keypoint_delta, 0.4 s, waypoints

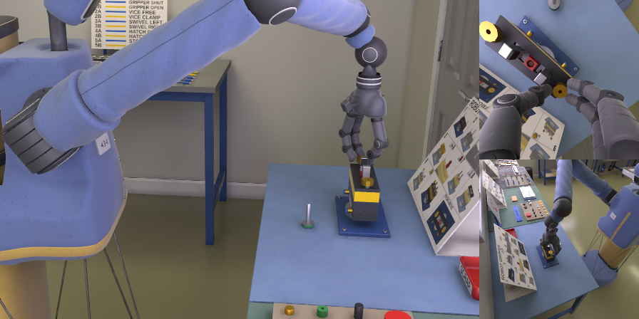R 321 538 1519, 0 100 0, -54 0 84, 25, tips 0 -25 176, 15 23 178, -15 23 178. Base. Camera 680, 0 34 94, 100 -1 0

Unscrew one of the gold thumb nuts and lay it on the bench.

R501500500487500519511500480t500509497i500493498m500492498 B500500500
